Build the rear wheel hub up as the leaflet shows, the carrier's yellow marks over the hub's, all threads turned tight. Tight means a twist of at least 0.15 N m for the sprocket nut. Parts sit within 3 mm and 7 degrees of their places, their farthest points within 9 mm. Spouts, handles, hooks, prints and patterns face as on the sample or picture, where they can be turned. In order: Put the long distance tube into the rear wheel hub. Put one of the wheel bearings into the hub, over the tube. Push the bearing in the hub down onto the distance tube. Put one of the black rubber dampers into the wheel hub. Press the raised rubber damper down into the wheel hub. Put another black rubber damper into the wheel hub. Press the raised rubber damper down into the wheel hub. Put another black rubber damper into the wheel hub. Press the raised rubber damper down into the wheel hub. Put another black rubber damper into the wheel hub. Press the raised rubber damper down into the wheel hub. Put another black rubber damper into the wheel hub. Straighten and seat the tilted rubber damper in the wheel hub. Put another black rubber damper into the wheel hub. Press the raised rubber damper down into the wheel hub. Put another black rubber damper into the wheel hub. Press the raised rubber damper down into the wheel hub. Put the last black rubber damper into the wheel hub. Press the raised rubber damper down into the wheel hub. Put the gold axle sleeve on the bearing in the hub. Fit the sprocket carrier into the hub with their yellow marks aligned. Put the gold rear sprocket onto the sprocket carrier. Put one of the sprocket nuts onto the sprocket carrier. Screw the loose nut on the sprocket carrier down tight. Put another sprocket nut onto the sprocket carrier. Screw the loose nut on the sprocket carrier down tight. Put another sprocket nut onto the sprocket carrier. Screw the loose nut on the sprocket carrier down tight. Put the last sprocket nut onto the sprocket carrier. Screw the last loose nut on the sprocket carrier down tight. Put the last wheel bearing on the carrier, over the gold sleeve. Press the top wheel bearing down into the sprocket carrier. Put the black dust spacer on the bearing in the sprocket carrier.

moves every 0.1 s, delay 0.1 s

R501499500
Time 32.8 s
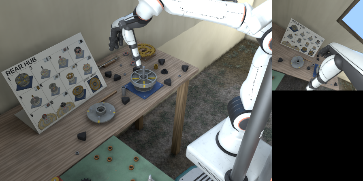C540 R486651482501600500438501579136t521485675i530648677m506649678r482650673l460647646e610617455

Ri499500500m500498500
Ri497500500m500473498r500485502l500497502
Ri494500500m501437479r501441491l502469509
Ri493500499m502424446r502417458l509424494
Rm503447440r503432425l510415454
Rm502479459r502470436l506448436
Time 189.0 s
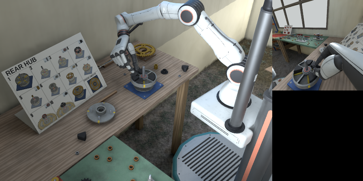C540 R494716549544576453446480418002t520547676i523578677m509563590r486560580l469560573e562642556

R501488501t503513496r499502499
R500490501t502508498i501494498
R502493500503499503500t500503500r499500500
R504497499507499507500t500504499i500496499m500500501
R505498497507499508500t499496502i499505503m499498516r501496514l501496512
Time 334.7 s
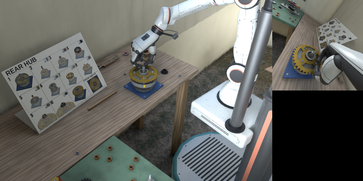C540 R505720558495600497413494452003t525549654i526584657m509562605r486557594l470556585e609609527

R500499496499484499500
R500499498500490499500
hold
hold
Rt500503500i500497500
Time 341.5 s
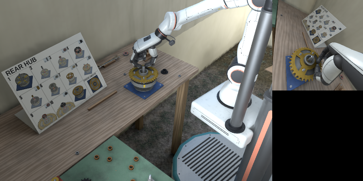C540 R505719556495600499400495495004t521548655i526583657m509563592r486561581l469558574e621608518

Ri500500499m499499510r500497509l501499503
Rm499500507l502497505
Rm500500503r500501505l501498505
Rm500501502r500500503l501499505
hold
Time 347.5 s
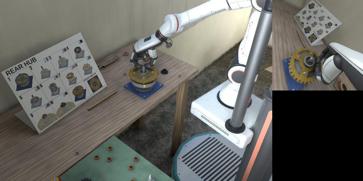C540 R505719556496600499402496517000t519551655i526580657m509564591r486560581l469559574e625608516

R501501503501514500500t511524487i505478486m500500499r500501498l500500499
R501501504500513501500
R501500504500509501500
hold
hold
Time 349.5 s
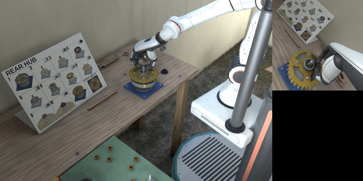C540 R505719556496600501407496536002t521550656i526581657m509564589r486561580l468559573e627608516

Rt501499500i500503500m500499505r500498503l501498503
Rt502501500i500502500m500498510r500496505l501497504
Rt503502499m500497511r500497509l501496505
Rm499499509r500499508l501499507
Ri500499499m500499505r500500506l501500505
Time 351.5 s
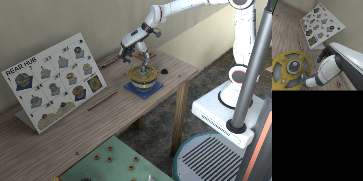C540 R489717568499600498401499483036t547517663i525585657m509562605r486558593l470555585e600611531

Rt472538482
Rt497488503i499507500
Rt503482509
Rt504485508
R502497499500499501500t503497504i500496500
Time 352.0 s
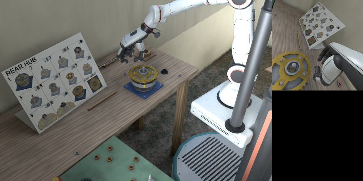C540 R490717565500600496400499492016t523542653i524595657m509562606r486558593l470556585e605610528

R506491497501496501500t502507501i501490500
R511487495501494501500t501507499i500497499l500500499
R517491491501493502500t501500500i500499500l500500499
R521498488501492502500t500500501i501496500l501500500
R523500487500492501500i501495501l500500501
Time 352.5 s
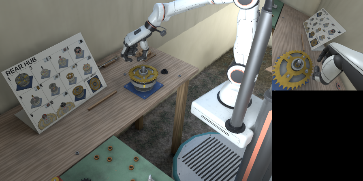C540 R496714562497600497402497482009t525545654i525590657m509562605r486558593l470556584e609609525

R522501488500492501500t499503500i500496500
R518503490500493501500t500506497i500494497m500500499r500500499l500500499
R513505493500495501500t500500499i500499500m500499500r500499500l501500500
R507503497t500500499i500498499
Rt500499501i500502501m500500501
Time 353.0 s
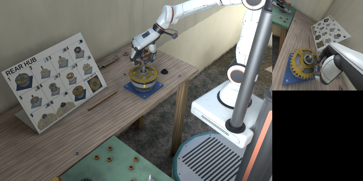C540 R505715557494600498405494471003t524548654i526583656m509561605r486557593l470555585e617608521

hold
R500500500
R500501500500499500500t500501500
R501504500500497500500
R501508500500495499500
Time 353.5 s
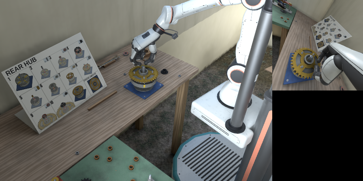C540 R505716557495600498405494469003t525549654i526584657m509562606r486557593l470555585e615608522

R500509500500495499500
R500508500500495500500
hold
hold
hold
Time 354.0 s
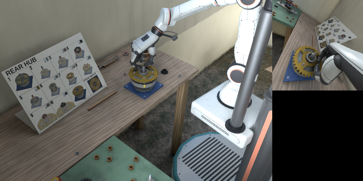C540 R505719557496600498407495462003t525549654i526584657m509562606r486557593l470555585e612609524

Rt500503500i500496500
Rt500504500i500495500
Ri500495500
Rt500499500i501495500
Rt500500499i500499500
Rt501509496i502491495m500500497r500501498l500500498
Rt502518492i503484490m500499495r500500496l500500496
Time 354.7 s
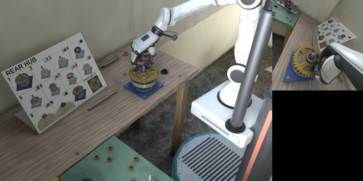C540 R505719557496600498407495463000t525550654i526579657m509562605r486557593l470555585e612609524

Rt503523488i504479486r500500496l501500496
Rm500500495r500500496l501501496
Rt503524488i504478486m500500495r500500496l501501496
Ri504478486m500500496r499500496
Rm500500496r499501496l500501497
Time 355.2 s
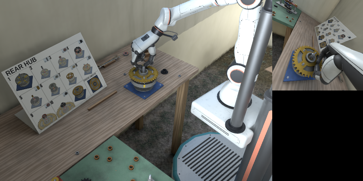C540 R505719557496600498407495463000t525552655i527580657m509561597r486557587l470556578e612609524

Rm500500496r500501496l500501497
Rm500500496r500501496l500501497
Rm500501496r500501497l500501497
hold
Rm500502498r499502498l500501498
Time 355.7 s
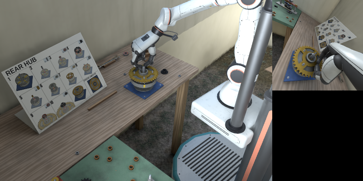C540 R505719557496600498407495463000t524552655i526580658m509562591r486558581l469558574e612609524

hold
hold
Ri505477485m500501499r500502499
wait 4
R500500500500501500500
R500501500500507500500
R501501500500512500500
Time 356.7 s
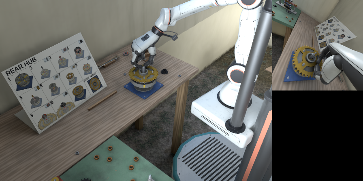C540 R505719557496600498406495467000t524552655i526580658m509564589r486561579l469559572e613608523

R501500500500513500500
R501500501500513500500
R500500501500514501500
R500500501501512501500
R500500501501507500500
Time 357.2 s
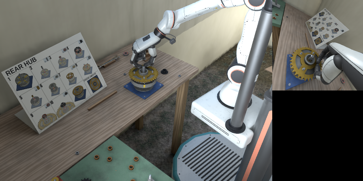C540 R505719557495600499401495490000t521552655i526580658m509564589r486561579l469559572e619608519

Rt508523487
hold
hold
R501500500500500500500
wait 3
R501499500500500500500
hold
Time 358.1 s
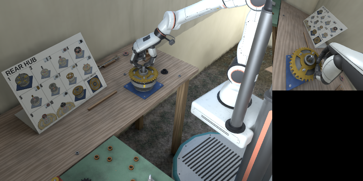C540 R505719557496600499400496491000t521551655i526580658m509564589r486561579l469559572e619608519

hold
Rt509524487
Rt508521489i504481487
Rt503509496i501491495
Rt501500500i501500500
Rt500499500i500501500
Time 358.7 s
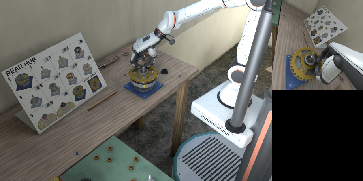C540 R505719556496600499400496491000t521551655i526580658m509564589r486561579l469559572e619608519

Rt500498500i500502500
Rt500497500i500503500r501500500l499500500
Rt502499500i500503500m500498506r501498505l500498505
Ri500502499m500497510l500498504
Rt502501499m500498512r499498510l502498508
Rt502501499m499500509r499498507l501499504
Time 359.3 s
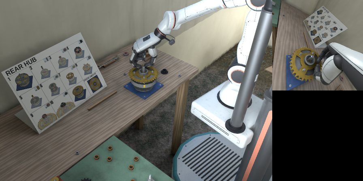C540 R505719556496600499400496492002t523549655i526584657m509561597r487559584l468557576e620608519

Rm500500503r499500505
Ri500499500m500500503r500500503l500500502
Rm500500503r500500503
Rl501500502
R499493502500501501500r500499502l501500502
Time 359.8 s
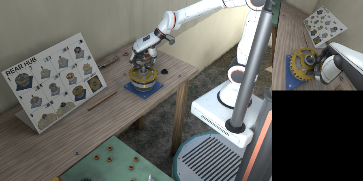C540 R505719556496600499400496492001t524550654i526583657m509561605r486558592l469556582e620608519

R496487504t500498500i499502499l500500502
R486491511500498500500l500500502
R474502519500494500500i499502500l500499502
R467510524500489500500
R466511524500485500500
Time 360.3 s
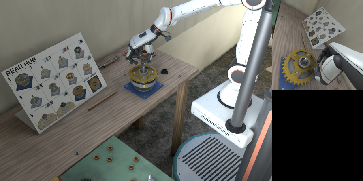C540 R496717562496600499401496486004t524548654i525585656m509561605r486557594l469555585e608609526

R467514523500483501500
R471517521500483501500
R476521517500484501500
R483523512500486501500
R491521507500489501500
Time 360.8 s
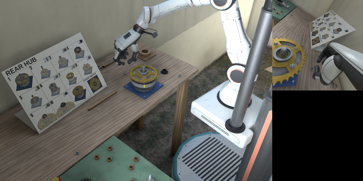C540 R480727573497600497410496456004t524548654i525585657m509561605r486557594l469555585e585619543

R497517504500492501500
R500509501500496502500
R501502500
hold
R501499500500500500500
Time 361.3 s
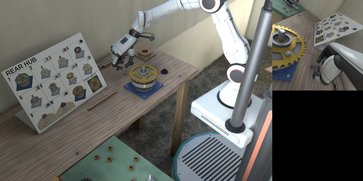C540 R478733575496600497415495447004t524548654i525585657m509561605r486557594l469555585e582622546

hold
R501500499
R503504497
R504510495
R504514495
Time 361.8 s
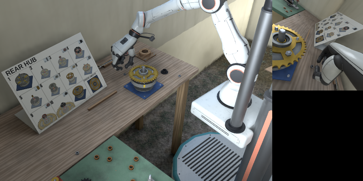C540 R479735574496600497415495447004t524548654i525585657m509561605r486557594l469555585e581622546

R505515495
R504512496
R503509498
R501505500
hold
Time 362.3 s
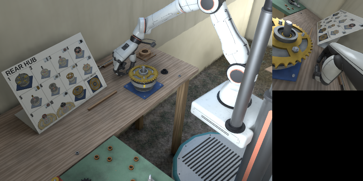C540 R480742572496600497415495447004t524548654i525585657m509561605r486557594l469555585e580623547

hold
Rt500502500i500498500
Rt500506500i500495500
hold
Ri501495500
Rt500498500i500499499
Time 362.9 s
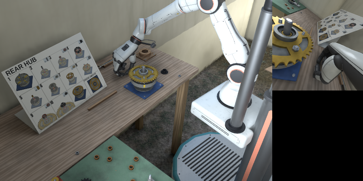C540 R480742572496600497415495447000t524553655i525582657m509561605r486557594l469555585e580623547

Rt501500499i501497498m500501499r500501499l501500499
Rt501503498i501496497m500500496r500501496l501501496
Rt501506497i501494497m500500495r500500496
Rm500500495r500500496l501501496
Rm500500495r500500496l501501496
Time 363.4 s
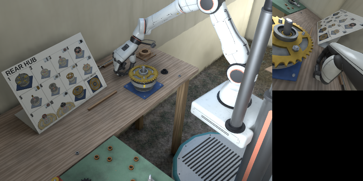C540 R480743572496600497415495447000t525552654i526581656m509562602r486557590l470556582e580623547

Ri501494498m500500496r500500496
Rm500500496r500501496l500501497
Rm500500496r499501496l500501497
R502498499m500500496r499501496l500501497
R502490499500501500500m500500496r500501496l500501497
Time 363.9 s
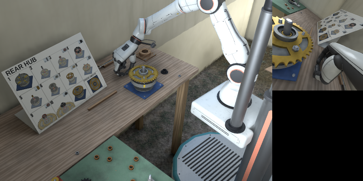C540 R480742572496600497415495447000t525552654i526580657m509562594r486558584l470558576e580623547

R502479499
R504466495500503500500m500502498r500502498l500501498
R507458490500505500500
R512456483500506500500
R517458477500506500500i501494497m500501499r499502499
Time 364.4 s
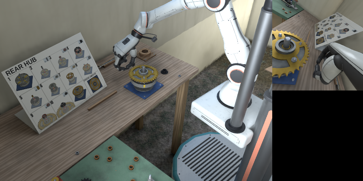C540 R482727569496600497412495453000t525552654i526580657m509564590r486560580l469559573e590616538

R521463470500506500500
R524467465500506499500
R526473462500506499500
R527478460499506499500
R528483460499506499500
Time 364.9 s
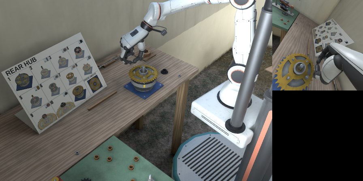C540 R494709551495600498407495464000t525552654i526580657m509564589r486561579l469559572e614608522

R527489462499505499500
R522500468499504500500
R517511475500504500500
R510516486500503499500
R505516494499502499500
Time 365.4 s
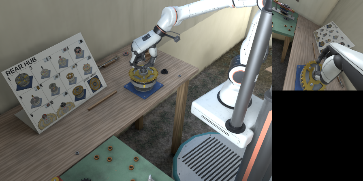C540 R506709534495600499404495473000t525552654i526580657m509564589r486561579l469559572e630609515

R502511498
R501504500
R501500501500500500500
R501499501
hold
hold
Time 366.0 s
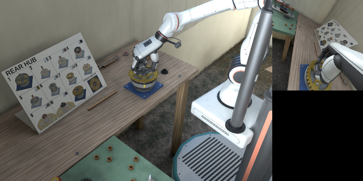C540 R506713533496600498403496474000t525552654i526580657m509564589r486561579l469559572e629608515

R501502500
R501505500
R501507501
R501507501
R501506501
R500504501
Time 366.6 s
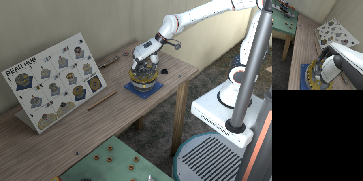C540 R506716533496600498404496474000t525552654i526580657m509564589r486561579l469559572e627608516

R500502500
R500500499
R501500499
hold
R502500500
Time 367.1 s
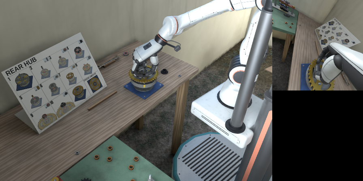C540 R506717533496600498404496474000t524552654i526580657m509564589r486561579l469559572e627608516

R502500501
R502500502
R501500502t500505498i501494496
R500500501
R499499500
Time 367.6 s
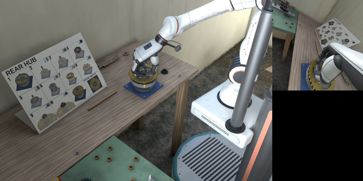C540 R506717533496600498404496474000t524552654i526580657m509564589r486561579l469559572e627608516

R500499499
R501500499
hold
R501501501
hold
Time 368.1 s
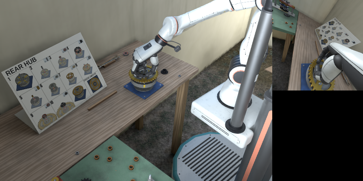C540 R506717533496600498404496474000t524551655i526580656m509564589r486561579l469559572e627608516

hold
hold
Rt501504499i501497499
Rt500501500i500499500
Rt500499500i500501500
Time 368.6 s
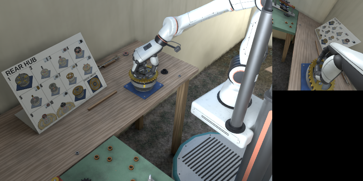C540 R506718533496600498404496474000t524551655i526580656m509564589r486561579l469559572e626608516

Rt500498500i500502500
Rt500497500
Rt500498500i499502500m500498506r500497504l501497503
Ri499502500m500497510r500496505l500498504
Rm500497511r500498509l501497508
R501500502501500501500m500500507r500499506l501500505
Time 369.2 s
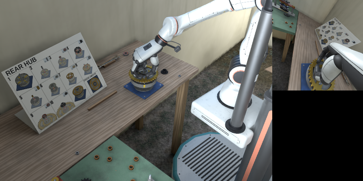C540 R506718533496600498404496474003t524549655i525584656m509561597r486558584l469557576e626608516

R501501505505500502500m500501506l501500503
R501502508508501503500t501501499m500500503r500500503l500500502
R501502509508501504500m499500503r500500503l500500502
R501501507507501503500t501501500r500500503l500500502
R501500504504500502500m500501502r500500503l501500502
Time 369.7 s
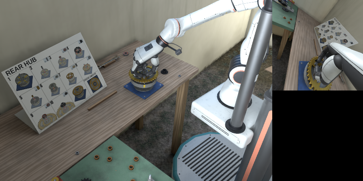C540 R506719537491599509403494475002t524549654i525584656m509561604r486557591l469556582e630609515

hold
Rl501499502
hold
R499500500
R495500499
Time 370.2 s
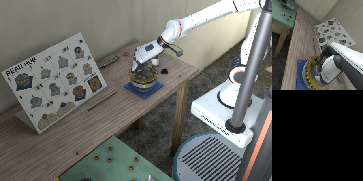C540 R506719538490599511404493474002t525549655i525584656m509562605r486557594l470555585e630609515

R494500493
R500501483t499500500
R507503478
R512503486t503503499
R511501503t503503499
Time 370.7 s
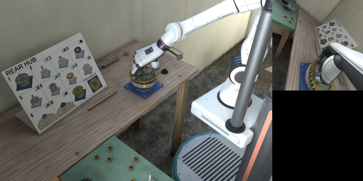C540 R507720531490599511404493474003t523549655i525584656m509562605r486557594l470555585e632609515

R505498519
R496496522
R489497514
R489499498t499499500
R496500482
